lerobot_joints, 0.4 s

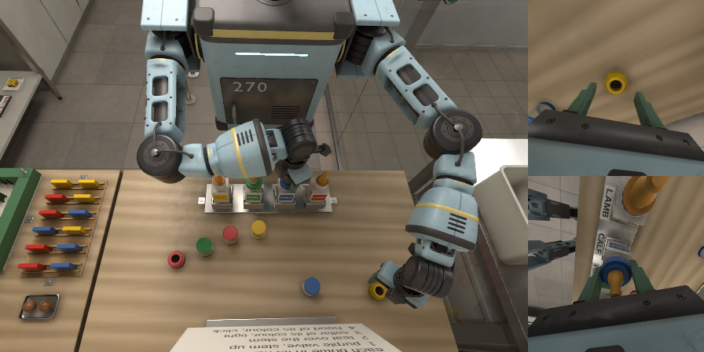R joints 83 4 -84 107 -104 99 163, 301 59 143, 0 0 -100, 88 47 0, 47. L joints 97 30 -114 55 104 -69 -18, 589 315 62, 0 0 -100, 65 76 1, 68. Torso joints 512. Base. Camera 678 -50 863, -48 5 -88, 2 100 4
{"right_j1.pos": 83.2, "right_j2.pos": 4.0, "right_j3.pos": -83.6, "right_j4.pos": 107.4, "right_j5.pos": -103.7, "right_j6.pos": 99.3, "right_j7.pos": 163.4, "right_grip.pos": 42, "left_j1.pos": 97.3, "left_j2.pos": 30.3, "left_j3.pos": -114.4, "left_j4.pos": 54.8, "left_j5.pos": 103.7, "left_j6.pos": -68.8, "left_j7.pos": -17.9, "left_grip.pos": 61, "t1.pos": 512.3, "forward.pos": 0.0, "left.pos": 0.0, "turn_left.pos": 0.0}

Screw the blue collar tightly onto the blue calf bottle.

{"right_j1.pos": 83.1, "right_j2.pos": 4.1, "right_j3.pos": -83.8, "right_j4.pos": 107.5, "right_j5.pos": -103.8, "right_j6.pos": 99.4, "right_j7.pos": 163.6, "right_grip.pos": 52, "left_j1.pos": 97.3, "left_j2.pos": 30.3, "left_j3.pos": -114.4, "left_j4.pos": 54.8, "left_j5.pos": 103.7, "left_j6.pos": -68.8, "left_j7.pos": -17.9, "left_grip.pos": 61, "t1.pos": 512.2, "forward.pos": 0.0, "left.pos": 0.0, "turn_left.pos": 0.0}
